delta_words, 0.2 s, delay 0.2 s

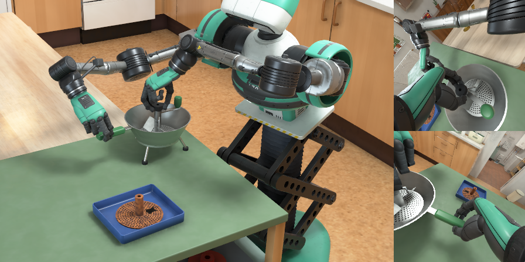R -243 917 1676, 22 96 15, 59 0 -80, 19, tips 15 29 124, 24 62 126, 7 63 125, -10 43 56, -22 42 51. L -91 877 1787, 2 100 -1, 99 -1 13, 23, tips 16 -28 124, 24 -68 125, 6 -65 125, -10 -40 61, -21 -40 55. Base. Camera 1034, 1 47 88, 100 -3 0

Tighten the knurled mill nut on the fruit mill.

R right 0 tipaway 0 close 15t502521493i498488496m499492497r500499500l500500500 L left 2 away 1 tipaway 1 cw 46 close 14t501486496i499508498m500509497r500499496l500500497 B500500500
